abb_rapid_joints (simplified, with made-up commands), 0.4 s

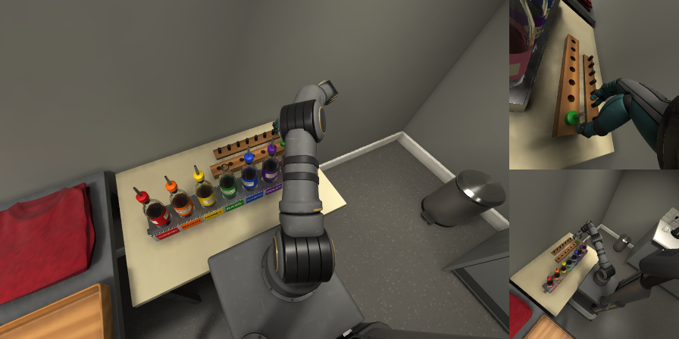R joints 23 59 -31 65 65 80 -122, 504 -242 99, 0 0 -100, 57 82 0, 50, tips 13 8 104, 18 70 105, 4 70 105. Torso joints 532. Base. Camera 5 127 733, 51 -24 -83, -43 -90 0
MoveAbsJ [23.3,59.1,-30.5,65.3,64.6,79.7,-121.6], v10, fine, tool0;
g_MoveTo 49.8;
Set_thumb [13.0,7.7,104.5];
Set_index [18.1,70.0,105.4];
Set_middle [3.6,70.2,105.2];
Set_torso [532.3];
Set_base [0.0,0.0,0.0];

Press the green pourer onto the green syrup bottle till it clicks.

MoveAbsJ [23.8,61.7,-29.3,65.6,65.5,77.3,-123.5], v30, fine, tool0;
g_MoveTo 39.0;
Set_thumb [13.1,13.7,104.5];
Set_index [18.1,65.0,105.4];
Set_middle [3.6,65.2,105.2];
Set_base [-0.1,0.1,0.0];
